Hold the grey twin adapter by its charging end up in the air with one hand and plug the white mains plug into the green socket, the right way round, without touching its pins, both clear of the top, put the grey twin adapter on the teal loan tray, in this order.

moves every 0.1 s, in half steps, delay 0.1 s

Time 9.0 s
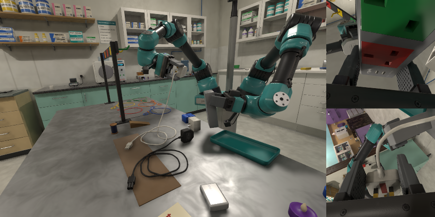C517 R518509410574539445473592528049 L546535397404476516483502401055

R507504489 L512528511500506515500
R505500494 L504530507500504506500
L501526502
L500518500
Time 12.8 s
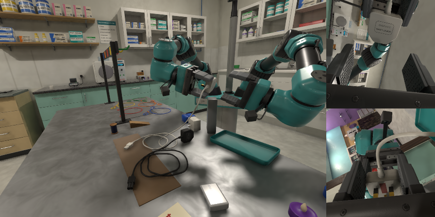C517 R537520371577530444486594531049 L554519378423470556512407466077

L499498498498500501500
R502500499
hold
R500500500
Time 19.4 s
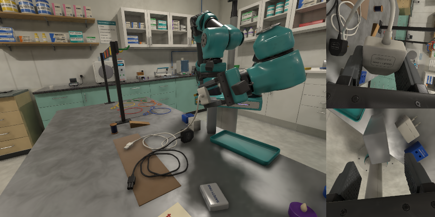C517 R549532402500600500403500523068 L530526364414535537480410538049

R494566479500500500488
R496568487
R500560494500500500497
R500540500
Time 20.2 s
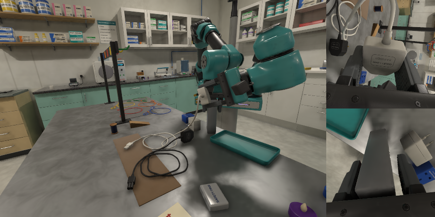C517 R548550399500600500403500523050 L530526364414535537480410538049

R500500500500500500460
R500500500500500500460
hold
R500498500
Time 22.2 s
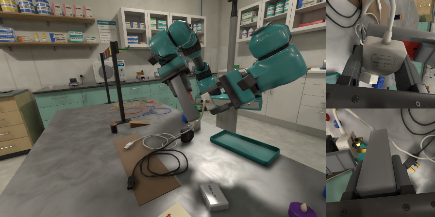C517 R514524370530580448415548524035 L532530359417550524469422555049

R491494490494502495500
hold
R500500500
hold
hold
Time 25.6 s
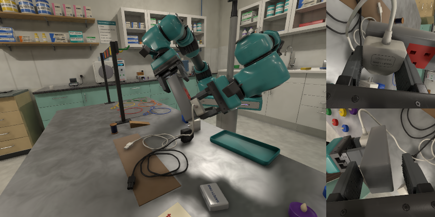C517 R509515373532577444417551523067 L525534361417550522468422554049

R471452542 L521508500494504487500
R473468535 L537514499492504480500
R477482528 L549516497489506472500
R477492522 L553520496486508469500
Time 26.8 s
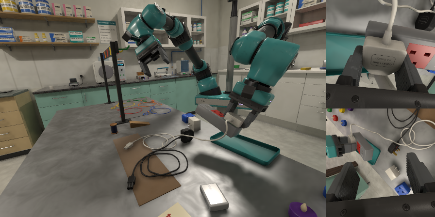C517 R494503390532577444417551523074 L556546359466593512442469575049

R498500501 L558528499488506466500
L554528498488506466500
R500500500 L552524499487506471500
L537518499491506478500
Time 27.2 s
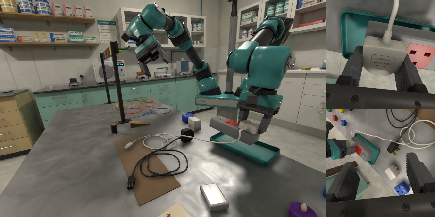C517 R494503391532577444417551523074 L569552358491600503441492580049

L525512499495504485500
hold
L504500501
hold
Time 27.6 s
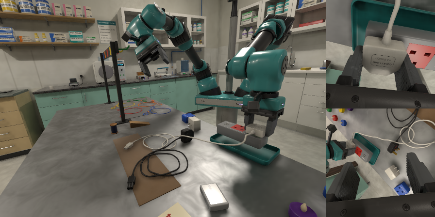C517 R494503390532577444417551523074 L573555358500600500442500582049

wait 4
R502500499
hold
hold
hold
L500508500
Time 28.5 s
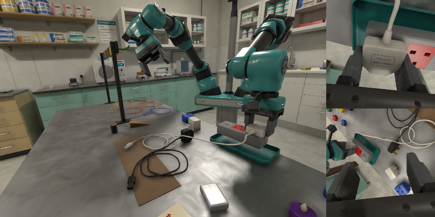C517 R494503390532577444417551523074 L573555358500600500442500582049

L500520500
L500530500
L500530500
L500524500
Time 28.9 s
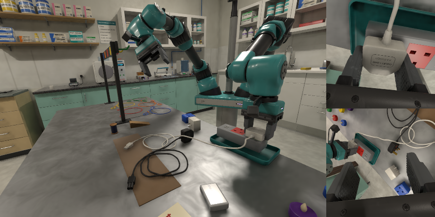C517 R494503390532577444417551523074 L573559358500600500442500582049

L500512500
hold
hold
L500504500
L500508500
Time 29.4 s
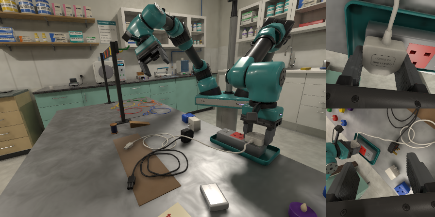C517 R494503390532577444417551523074 L573562358500600500442500582049

hold
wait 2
L500506500500500500517
L500504500
hold
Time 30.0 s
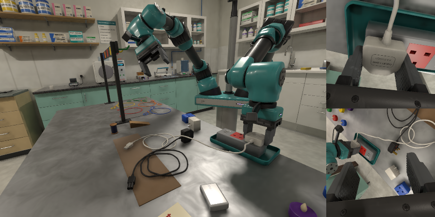C517 R494503390532577444417551523074 L573562358500600500442501582055

hold
L500500500
L500488500
L500474500500500500508
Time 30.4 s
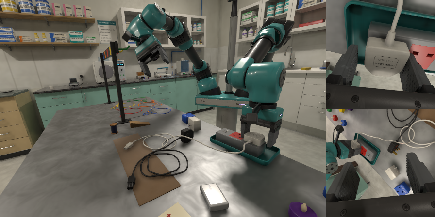C517 R494503390532577444417551523074 L573562358500600500442500582066

L500450500
L502430499500500500513
L506416500
L513414500
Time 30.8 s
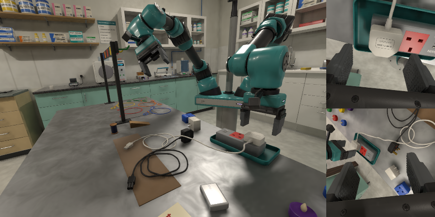C517 R494503390532577444417551523074 L574550358500600500442500582080

L523420499
L531430499
L527452500
L516472499
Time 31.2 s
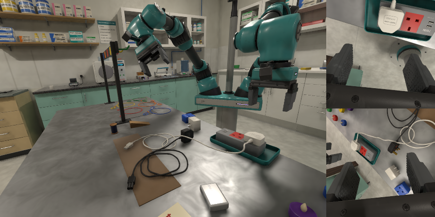C517 R494503390532577444417551523074 L579533358500600499442500582080

L508488500
hold
L500500500
hold
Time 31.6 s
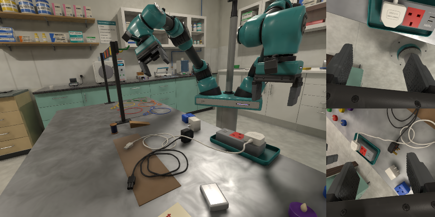C517 R494503390532577444417551523074 L581531358500600500442500582080

hold
hold
hold
hold
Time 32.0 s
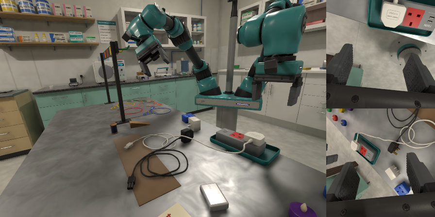C517 R494503390532577444417551523074 L581531358500600500442500582080

hold
hold
hold
hold
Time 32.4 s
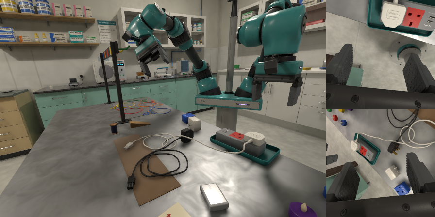C517 R494503390532577444417551523074 L581531358500600500442500582080

done
